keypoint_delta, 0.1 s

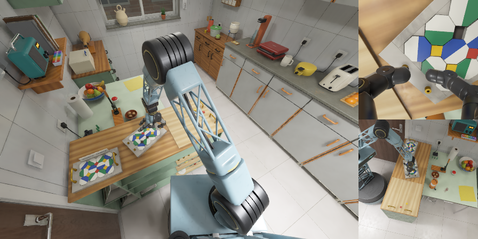R -184 839 578, -1 100 0, -100 -1 -8, 23, tips 0 -24 158, 30 124 157, 0 22 160, -30 124 157. Base. Camera 907, 0 79 62, 100 0 0

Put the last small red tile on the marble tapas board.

R559500530495500500504500500t500500500i500501499m500500500r500500500 B500500500
